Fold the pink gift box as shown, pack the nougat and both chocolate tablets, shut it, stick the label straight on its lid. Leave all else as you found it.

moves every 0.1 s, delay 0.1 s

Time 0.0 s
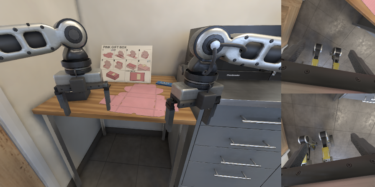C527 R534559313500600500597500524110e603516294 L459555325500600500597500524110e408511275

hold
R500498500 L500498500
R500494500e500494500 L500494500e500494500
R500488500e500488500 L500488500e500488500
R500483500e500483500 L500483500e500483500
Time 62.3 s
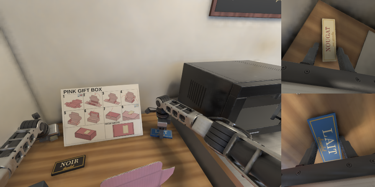C527 R530630373503600500516500599056e561568310 L375628368474580554590500544047e412577270

hold
L500500500500500500497
hold
L500500500500500500497
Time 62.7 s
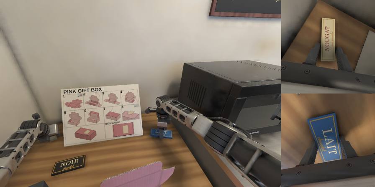C527 R530630373503600500516500599056e561568310 L375628367474580554590500544041e412577270

hold
L500500500500500500497
hold
L500500500500500500497
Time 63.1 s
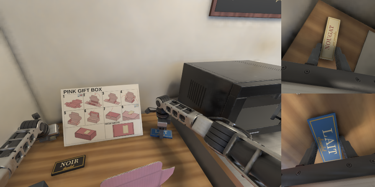C527 R530630373503600500516500599056e561568310 L374628368474580554590500544035e412577270

hold
hold
L500500500500500500497
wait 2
R500497500 L500498500
R500493500 L500493500
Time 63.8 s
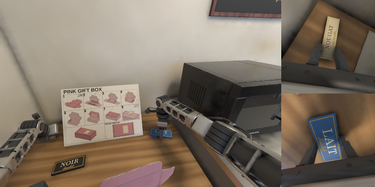C527 R530630373503600500516500599056e561568310 L374628367474580554590500544033e412577270

R500487500 L501480498500501500500
R500482500 L504463495501502500500
R499478500 L507453488501504500500
R498477499500501500500 L511451481500507500500
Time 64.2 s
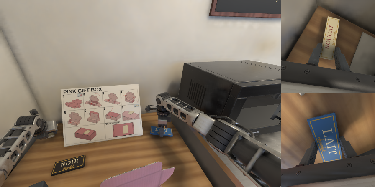C527 R530625373503600500516500599056e563567310 L375619366475580555591500542033e410578267

R496477499500502500500 L514453476499509500500
R495478499500502500500 L516454475500509500500
R495479499500502500500 L519461474500513500500
R495479499500502500500 L523471472500521500500e483502480
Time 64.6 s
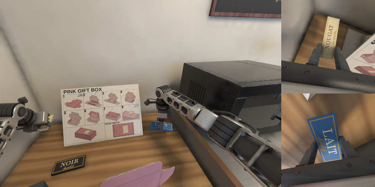C527 R529615373503600500518500598056e564563311 L381598357481580557595500531033e404582260

R494478499500503500500 L525487474500527500500
R494478499500503500500 L524504478500530500500
R494479499500502500500 L524517481500531500500
R494479499499503500500 L523522482500532500500
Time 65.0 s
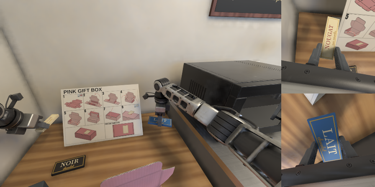C527 R526605373503600500522500598056e563560313 L392592346503580560600500495033e398584250

R494480499 L522523482500532500500
R496484499500502500500 L522524482500531500500
R498490499 L522524482500531500500
L522524481499531500500
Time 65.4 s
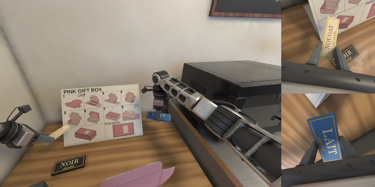C527 R524597372503600499525500597056e561557314 L402602338530580552586501449033e396586244

R500499500 L521524481499531500500
L520524481500531500500
L518521482501528500500
L515517485500523500500
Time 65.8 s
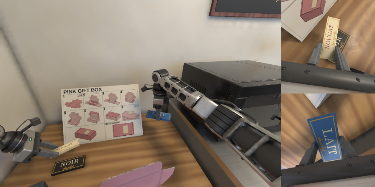C527 R524596372503600499526500597056e561556314 L411613330551580532553500415033e397587243

L510511490500516500500
L504504496500507500500
hold
hold
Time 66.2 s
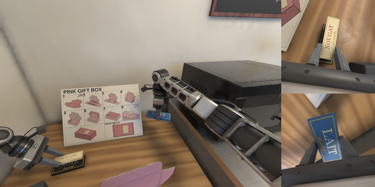C527 R524596372503600499526500597056e561556314 L416618325557580519531500405033e397587245

L498505499
L497511499
L497513499
L497512499
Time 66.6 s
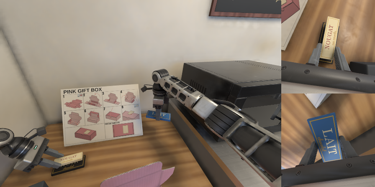C527 R524596372503600499526500597056e561556314 L415620325557580519531500405033e398587244

L498510499
L500507500
L500504501
L500503500500501500540
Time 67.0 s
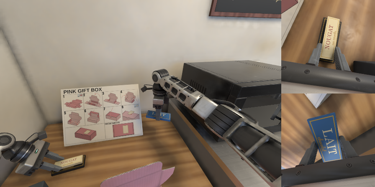C527 R524596372503600499526500597056e561556314 L414625325557580519531500405033e398588244

L500501500500501500540
L500500500500500500524
hold
L500500500
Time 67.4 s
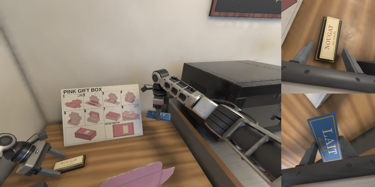C527 R524596372503600499526500597056e561556314 L414626325557580518531500405074e398588244

L503502501499500503500
L507504502498500506500
L511505504497500509500
L513505504497500511497
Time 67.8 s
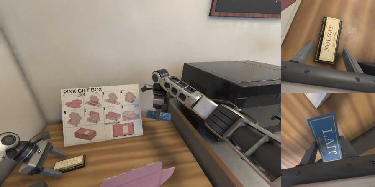C527 R524596372503600499526500597056e561556314 L416627325554583517531500405074e399588245

L511505504497500510497
L508504503498500507497
L505502501499500504500
L502500500500500502497
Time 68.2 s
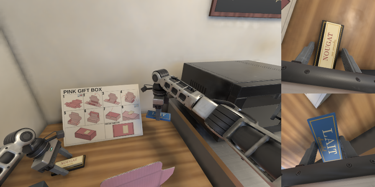C527 R524596372503600499526500597056e561556314 L420629327541590514531500405068e401588248

L500500500500500500500
L500501500500500500497
L500500500
L500500500500500500497
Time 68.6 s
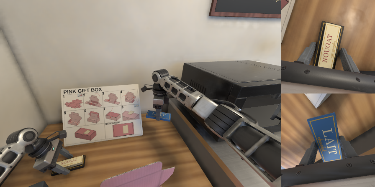C527 R524596372503600499526500597056e561556314 L421629327540591514531501405062e401588248

hold
L500500500500500500497
hold
L500500500500500500497
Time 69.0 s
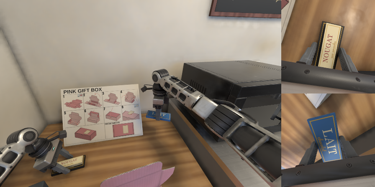C527 R524596372503600499526500597056e561556314 L421629327540591514531501405056e401588248

hold
L500499500
L500497500
L500491500
L502474499500499500500
L506460496500497499500
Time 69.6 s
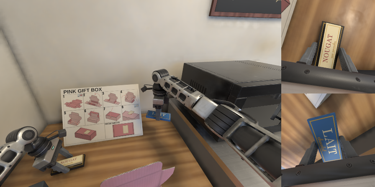C527 R524596372503600499526500597056e561556314 L421626327540591513531500405056e401588248

L517463487500492499500
L529474479499486500500e502512484
L536485474499483500500e507518481
Re502497501 L538490473500483500500e510518480
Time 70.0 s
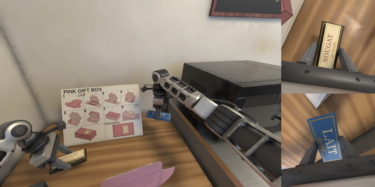C527 R524596372503600499526500597056e561556314 L430612320537591519545500411056e400588245

L538491473500482499500
L538491473500482499500
L539491472500482500500e506508490
L538491473500482500500e500502496
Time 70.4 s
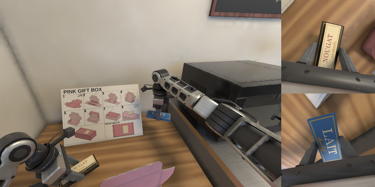C527 R524596372503600499526500597056e562555314 L447608308531591529568501427056e405596237

L531493477499485499500e500500501
L523495482499489499500e501499504
L513497490500494499500e500499504
Le499499502
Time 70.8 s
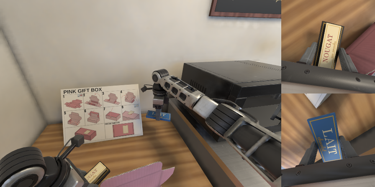C527 R524596372503600499526500597056e562555314 L459605299524591535581500442056e405596237

hold
hold
R504501505500499500500 L498501506500496500500
R508502510500498500500 L496503513500491500500
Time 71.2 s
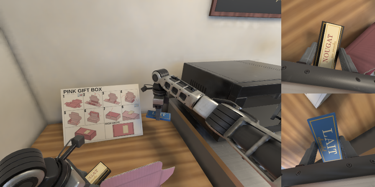C527 R524596372503600499525500597056e562555314 L460605299524590535582500443056e405596237

R512503514500496500500 L494504519500488500500
R515504516500495500500 L493504522500486500500
R513504515500496500500 L493503521500487500500
R509502512501497500500 L495502516500490500500
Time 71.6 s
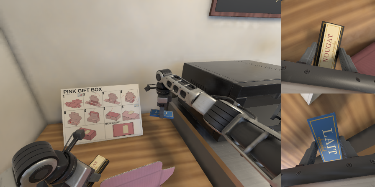C527 R530598379503600499520501598056e560553315 L457607308517591539591500460056e407597240

R505501506501498500500 L497501508500495500500
L499500502
hold
hold
B499500501
